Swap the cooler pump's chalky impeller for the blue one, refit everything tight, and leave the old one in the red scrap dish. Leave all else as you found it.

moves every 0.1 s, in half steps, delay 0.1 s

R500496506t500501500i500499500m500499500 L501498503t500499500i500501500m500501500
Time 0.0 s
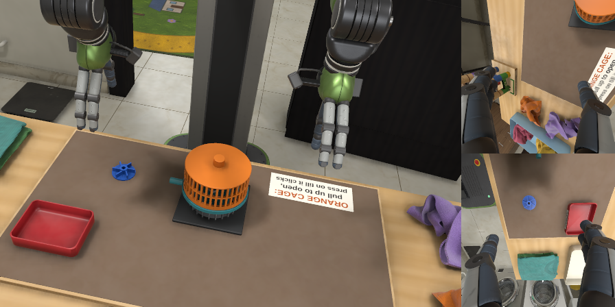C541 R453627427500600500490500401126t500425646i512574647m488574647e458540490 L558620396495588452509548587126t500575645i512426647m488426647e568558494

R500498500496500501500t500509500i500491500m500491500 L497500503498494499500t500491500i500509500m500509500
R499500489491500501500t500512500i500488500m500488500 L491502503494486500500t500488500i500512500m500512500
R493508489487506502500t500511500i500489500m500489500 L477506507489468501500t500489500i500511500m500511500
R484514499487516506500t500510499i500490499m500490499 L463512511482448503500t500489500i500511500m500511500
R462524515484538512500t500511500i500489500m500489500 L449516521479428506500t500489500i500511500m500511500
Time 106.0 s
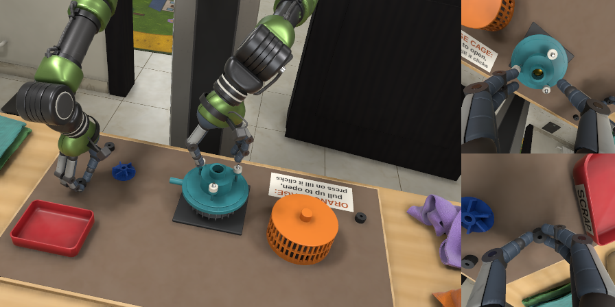C541 R441677420496600492449491415012t500485644i512514646m488515646e450574475 L513646415505600502407506465061t500540646i512461647m488461647e557577495

R500512494500500500500
hold
R500512494
Rt500505499i500495499m500495499 L499508496t500496500i500504500m500504500
Rt500502500i500498500m500498500 L501524496t500488500i500512500m500512500
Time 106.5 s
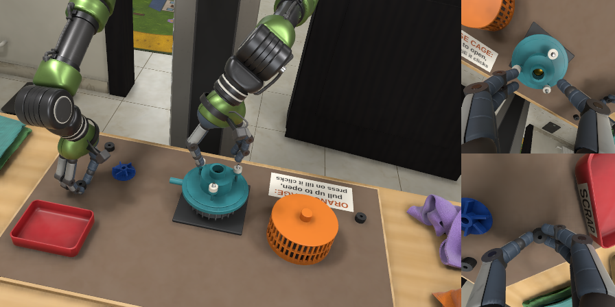C541 R441678419496600493448492415012t500485644i512514646m488516646e449573473 L513646415505600502407506465061t500540646i512461647m488461647e557577495

Rt500499500i500501500m500501500 L501540496t500488500i500512500m500512500
Rt500498500i500502500m500502500 L501546496t500488500i500512500m500512500
R502510494t500496500i500503499m500503499 L499540496t500488500i500513500m500512500
R501500496t500495500i500504499m500504499 L499530496t500498499i500502499m500502499
R501484496t500485502i500513500m500511500 L501522496t500494499i500505499m500505499
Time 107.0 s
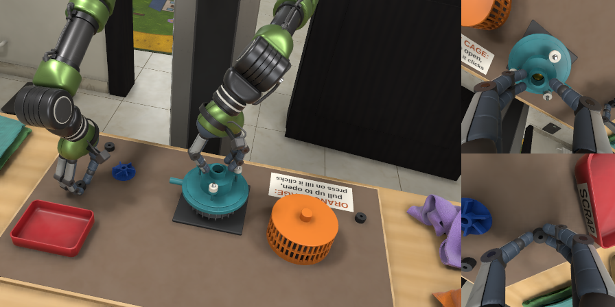C541 R441678419496600493448492415016t500485643i512516646m488518646e449573473 L513652415505600502407506465032t500525646i512476647m488476647e556577494

R503464499497502501500 Lt500492497i500507498m500506498
R505446504497510503500t500491502i500509501m500507501 Lt500490497i500508498m500508498
R513428517497540503500i500503500
R520414530497570503500 Li500507498
R526406542497596503500
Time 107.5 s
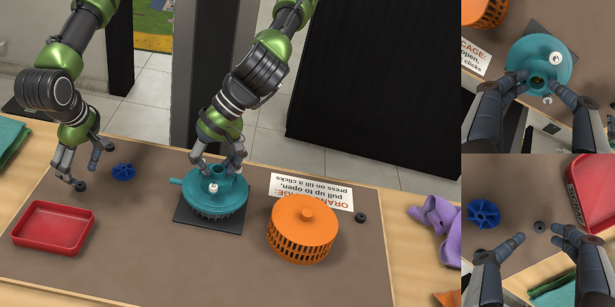C541 R442668421494599491441490420041t500470646i512528647m488528647e451578484 L513654415505600502407506465026t500522645i512478646m488478646e556577494

R531404548499608502500
R530410545500604500500
R528422538500592500500
R521444528500568500500
R513466517501546498500
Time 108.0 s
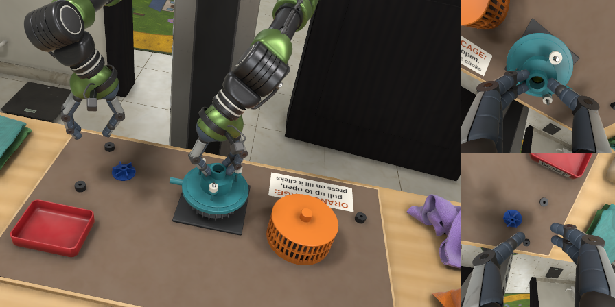C541 R447647431488599497403487481041t500470646i512528646m488529647e456582508 L513654415505600502407506465026t500522645i512478646m488478646e556577494

R506486506501524498500
L499508496
hold
hold
Rt500496500i500504500m500504500 L499500496
R503504497i500505500 L499492496
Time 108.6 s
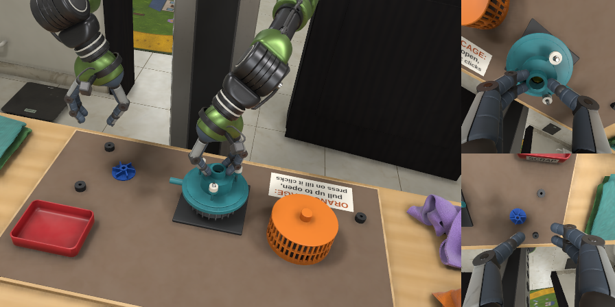C541 R449642433488599500401488502041t500470646i512528646m488529647e458582513 L513654415505600502407506465026t500522645i512478646m488478646e556577494

R513504494500496500500m500504500 L499478496
R530504491500490500500 L501462496
R559508481500480500500 L501448496
R586510473501470498500 L505438497
R614512465501460498500 L523442499
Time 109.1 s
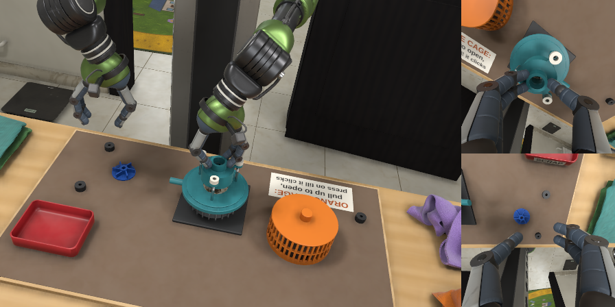C541 R454642432488599499401488496049t500466646i512533646m488533647e457582513 L513647415505600502407506465026t500522645i512478646m488478646e557577495

R634514461501454496500 L547454503
R644514458501450496500 L575474507
R646514457502450494500 L595492512
R648514457502450494500 L605502513
R646514459501450496500 L607506513
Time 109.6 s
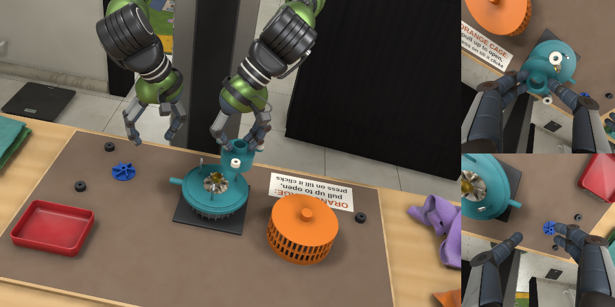C541 R482644424490599496408490462049t500466646i512533646m488533647e459582500 L525637417505600502407505464026t500522645i512478646m488478646e561579501

R634512461501454496500 L608510512500500500500
R617512464501460496500 L607516513
R584510473501472496500 L605522513
R554508482501482496500 L605528513
R527506488501490498500 L603534514
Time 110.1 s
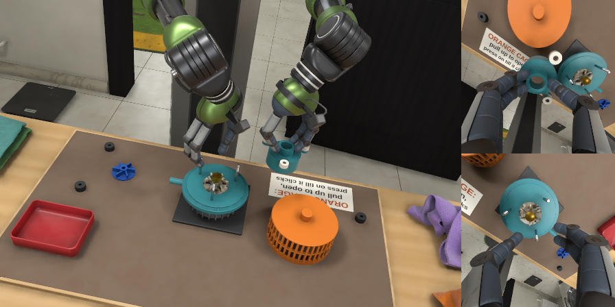C541 R510646417494600495425492434049t500466646i512533646m488533647e469577482 L549639420504600502407505464026t500522645i512478646m488478646e567581507

R513506492 L601538514
L599540513
R501506496500498500500 L598542510
L584552508
R499506496500500500500 L565564506
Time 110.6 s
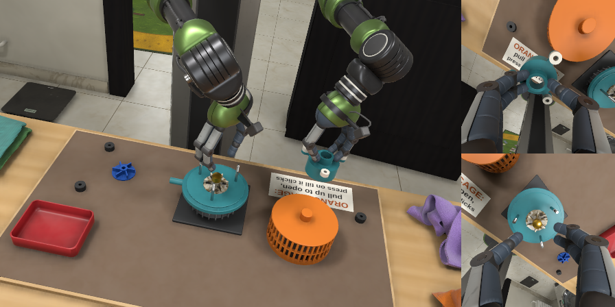C541 R514646416495600495428493431049t500466646i512533646m488533647e471575480 L572646424504600502407505464026t500522645i512478646m488478646e570581509

L537572503
R499506496 L517576499
L503570497
L501562496
L499546497
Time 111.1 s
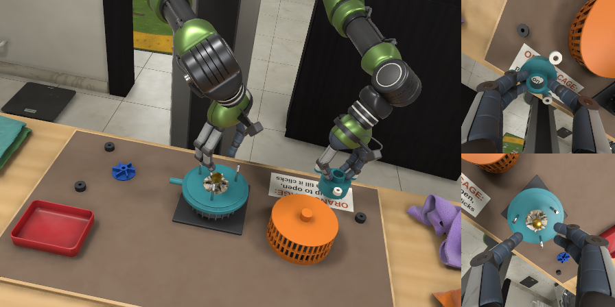C541 R514646416495600494428492431049t500466646i512533646m488533647e471576480 L581661425505600502407505465026t500522645i512478646m488478646e573580505

L499532496
hold
hold
hold
R501532496t500505500i500496500m500495500
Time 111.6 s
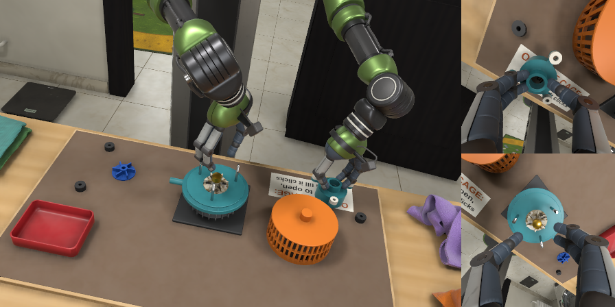C541 R514646416495600494428492431049t500466646i512533646m488533647e471576480 L581667425505600502407505464026t500522645i512478646m488478646e573580503

R502558494t500513500i500488500m500488500
R502568494503500499500m500488500
R500560494t500513500i500488500m500487500
R500544494t500512500i500488500m500487500
R501532496t500506500i500489500m500494500
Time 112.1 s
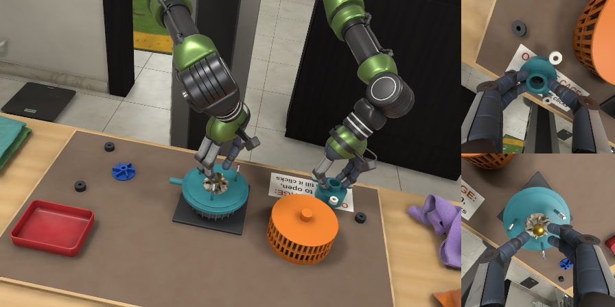C541 R514655415495600496428493431025t500479646i512522646m488521647e472574477 L581667425505600502407505464026t500522645i512478646m488478646e573580503

R502518494t500506500i500495500m500494500
Rt500503499i500500499m500498499
Rt500511496i500494498m500491497
Rt500519491i500487495m500485494
Rt500524488i500483493m500481492
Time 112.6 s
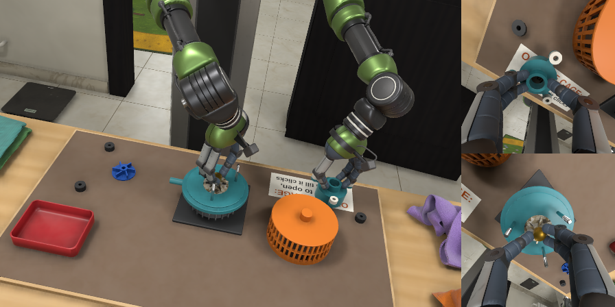C541 R514658416495600495428493431011t500486646i512514646m488514647e473574476 L581667425505600502407505464026t500522645i512478646m488478646e573580503

Rt500523488i500483493
Rt500523488m500481492
R500508494500498500500
R498508493500484500500
R498508493500466500500
R498508493500442500500
R498508493500422500500
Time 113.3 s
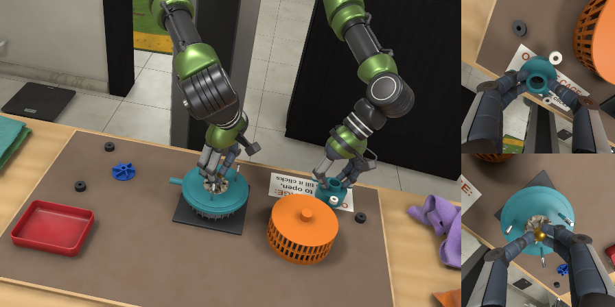C541 R514659416496600495438493422010t500487645i512513646m488513647e474573475 L581667425505600502407505464026t500522645i512478646m488478646e573580503

R498510493500412500500
R499510491500408500500 L499506496
R499510491500408500500
R501510490500408500500
R501510490499408502500
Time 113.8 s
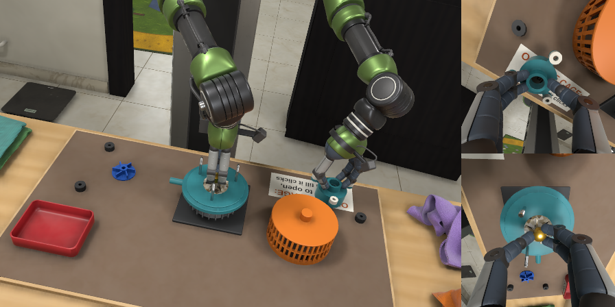C541 R514659416501600493500493400009t500487645i512513646m488513647e479569469 L581667425505600502407505464026t500522645i512478646m488478646e573580503

R501510490499412502500
R503510490499438502500
R503510490
R503510490502490501500
hold
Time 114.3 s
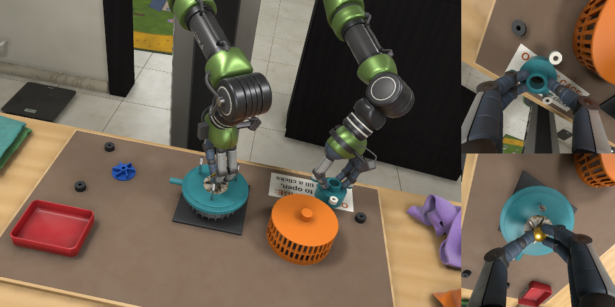C541 R513659416503600493546493411009t500486645i512513646m488513647e482567467 L581667425505600502407505464026t500522645i512478646m488478646e573580503

hold
Rt500517492i500487495m500486494
Rt500506498i500495499m500495499
Rt500499500i500501500m500501500
Rt500498500i500502500m500502500
